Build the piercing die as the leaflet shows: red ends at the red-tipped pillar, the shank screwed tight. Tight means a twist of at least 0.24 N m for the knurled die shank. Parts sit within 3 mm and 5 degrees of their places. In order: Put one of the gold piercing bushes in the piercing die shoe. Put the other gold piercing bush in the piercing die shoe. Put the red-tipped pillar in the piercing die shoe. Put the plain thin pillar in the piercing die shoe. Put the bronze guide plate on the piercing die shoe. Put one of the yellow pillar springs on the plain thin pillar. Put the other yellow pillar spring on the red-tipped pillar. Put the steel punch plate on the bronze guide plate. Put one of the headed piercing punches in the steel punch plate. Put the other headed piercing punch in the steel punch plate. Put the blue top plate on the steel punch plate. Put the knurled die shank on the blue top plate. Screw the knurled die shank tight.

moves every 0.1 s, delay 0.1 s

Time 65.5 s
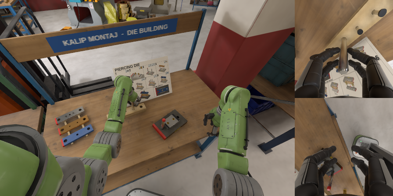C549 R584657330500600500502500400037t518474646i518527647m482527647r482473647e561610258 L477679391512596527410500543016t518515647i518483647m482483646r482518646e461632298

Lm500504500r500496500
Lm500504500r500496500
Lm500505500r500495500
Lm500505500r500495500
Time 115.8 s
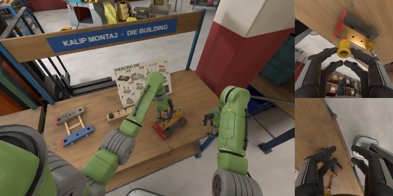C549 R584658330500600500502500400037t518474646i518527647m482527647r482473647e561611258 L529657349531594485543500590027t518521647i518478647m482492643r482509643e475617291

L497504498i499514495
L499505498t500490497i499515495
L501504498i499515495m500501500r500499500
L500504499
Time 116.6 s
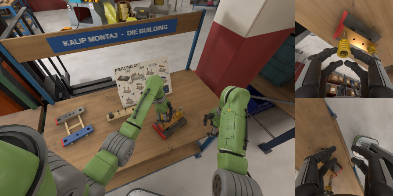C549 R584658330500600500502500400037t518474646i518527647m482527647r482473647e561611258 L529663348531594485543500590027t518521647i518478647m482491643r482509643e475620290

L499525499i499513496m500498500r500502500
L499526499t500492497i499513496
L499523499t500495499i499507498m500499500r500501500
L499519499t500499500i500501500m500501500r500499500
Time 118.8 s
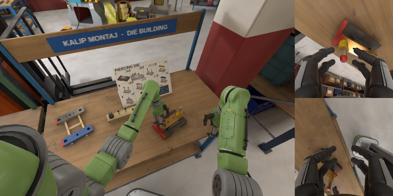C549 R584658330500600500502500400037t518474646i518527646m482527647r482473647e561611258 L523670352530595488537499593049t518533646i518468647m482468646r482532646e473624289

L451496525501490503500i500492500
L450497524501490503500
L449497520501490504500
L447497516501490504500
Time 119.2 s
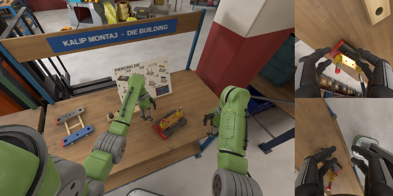C549 R584658330500600500502500400037t518474646i518527647m482527647r482473647e561611258 L503668362528596493524500597067t518541646i518459647m482458646r482541646e467622292

L446496511501490504500
L446496508500491504500
L446496505500491504500
L445497504500490504500
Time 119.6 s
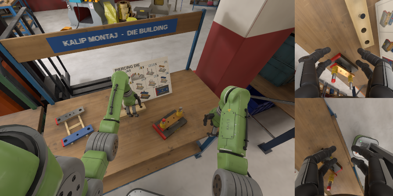C549 R584658330500600500502500400037t518474646i518527646m482527647r482473647e561611258 L480667367524597497510500599067t518542646i518459647m482458646r482541646e460621293

L445497503501490504500
L445497503500491504500
L446496502500491504500
L446496503500490504500
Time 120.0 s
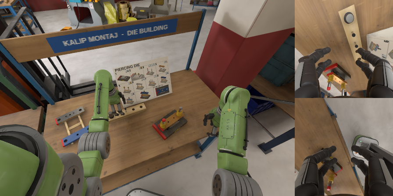C549 R584658330500600500502500400037t518474646i518527646m482527647r482473647e561611258 L457666369519598500496500600067t518542646i518459647m482458646r482541646e453621293

L446497503500490504500
L445497503500490504500
L445497503499490504500
L446496503499490504500
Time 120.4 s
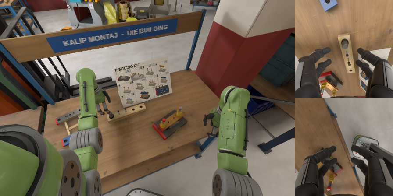C549 R584658330500600500502500400037t518474646i518527646m482527647r482473647e561611258 L434665371514599503482500598067t518542646i518459647m482458646r482541646e446619296

L446496503500491504500
L446496503500491504500
L446496502499490504500
L446496503499490504500
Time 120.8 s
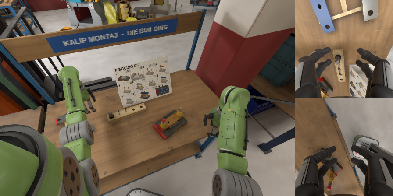C549 R584658330500600500502500400037t518474646i518527646m482527647r482473647e561611258 L412664373510600502469501595067t518542646i518458647m482458646r482541646e437616300

L446496503499491504500
L446496503500490504500
L446496503500490504500
L447496504499491504500
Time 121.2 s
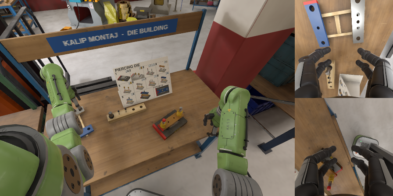C549 R584658330500600500502500400037t518474646i518527646m482527647r482473647e561611258 L388663374505600501455501589067t518542646i518458647m482458646r482542646e426610306

L451495504499491504500
L457496503500492503500
L468497501500494503500
L479497501
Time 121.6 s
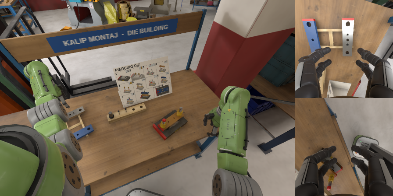C549 R584658330500600500502500400037t518474646i518527646m482527647r482473647e562611258 L369662375502600500445502583067t518542646i518458647m482458646r482542646e414600312

L491497500501499502500
hold
hold
hold
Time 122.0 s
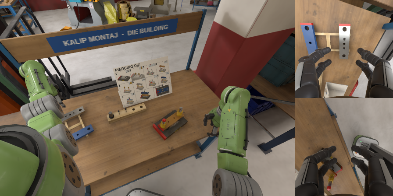C549 R584658330500600500502500400037t518474646i518527647m482527647r482473647e562611258 L364661376500600500443500582067t518542646i518458647m482458646r482542646e411596314

hold
hold
L501499499
hold
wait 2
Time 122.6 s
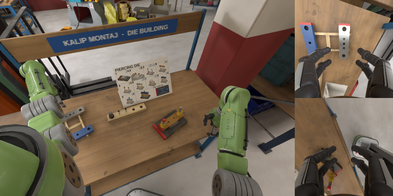C549 R584658330500600500502500400037t518474646i518527646m482527647r482473647e561611258 L364662376500600500443500582067t518542646i518458647m482458646r482542646e411596314

R501501498 L502500498
R501507498 L502506498e500509501
R500515499 L501514498
R500522499e500518501 L501521498e499519502
R501524500e500522501 L500523500e499522502
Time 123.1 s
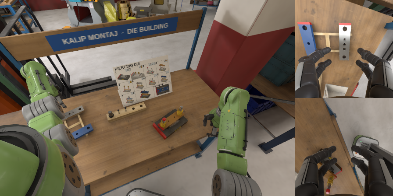C549 R584659330500600500502500400037t518474646i518527647m482527647r482473647e561611258 L365663376500600500443500582067t518542646i518458647m482458646r482542646e411597314

R501526498e500526501 L502526498e500527501
R501521499e500523501 L501519499e499522501
R501521498e500521501 L501520498e499521501
R501522498e500522501 L501520498e499521502
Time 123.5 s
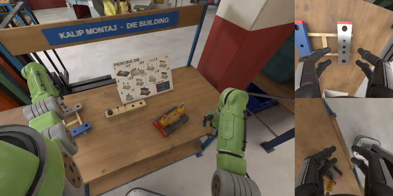C549 R584660330500600500502500400037t518474646i518527647m482527647r482473647e561611257 L365664376500600500443500582067t518542646i518458647m482458646r482542646e411597314

R500522498e500522501 L501520498e499521501
R500520499e500522502 L501520498e499520501
R501519499e500521502 L501519498e499519501
R501517499e500518502 L501516498e499519501
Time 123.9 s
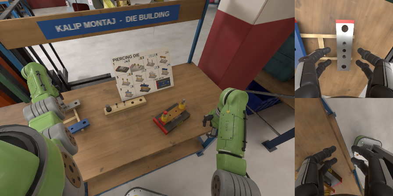C549 R584660330500600500502500400037t518474646i518527647m482527647r482473647e561611258 L365664376500600500443500582067t518542646i518458647m482458646r482542646e411597314

R501511499e500514502 L501510499e499516502
hold
hold
hold
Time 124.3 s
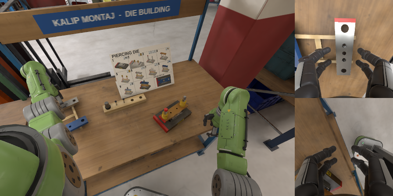C549 R584658330500600500502500400037t518474646i518527646m482527647r482473647e561612258 L364663376500600500443500582067t518542646i518458647m482458646r482542646e411598314

hold
hold
L502504499
L502509500500499500500
L502513500
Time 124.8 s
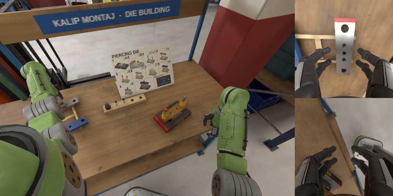C549 R584659330500600500502500400037t518474646i518527646m482527647r482473647e561612258 L365663376500600500443500582067t518542646i518458647m482458646r482542646e411598314

L501513499500500500500
L502513498
R501500498 L501509498
L501505499
